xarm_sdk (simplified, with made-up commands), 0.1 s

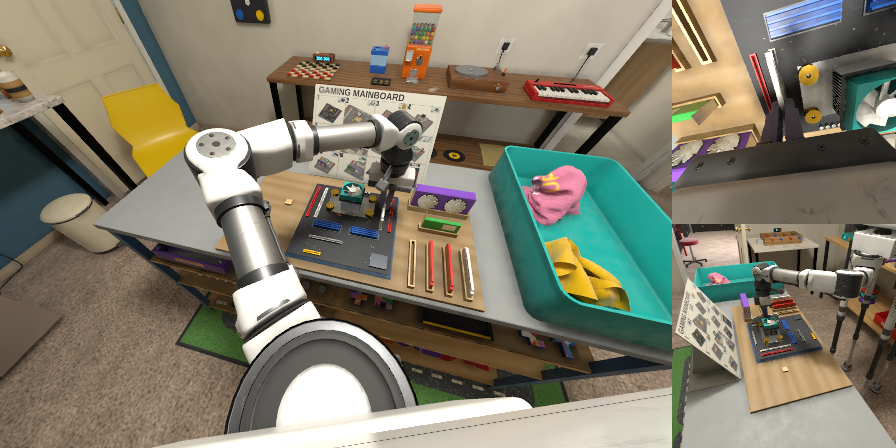R 688 -202 899, 0 0 -100, 35 94 0, 6. Base. Camera 246 -9 1369, 63 -7 -77, -11 -99 0
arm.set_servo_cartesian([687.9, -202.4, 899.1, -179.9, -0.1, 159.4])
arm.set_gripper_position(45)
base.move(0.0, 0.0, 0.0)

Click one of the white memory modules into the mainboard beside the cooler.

arm.set_servo_cartesian([688.9, -202.5, 896.1, -179.9, -0.1, 159.3])
arm.set_gripper_position(0)
base.move(0.1, 0.0, 0.0)
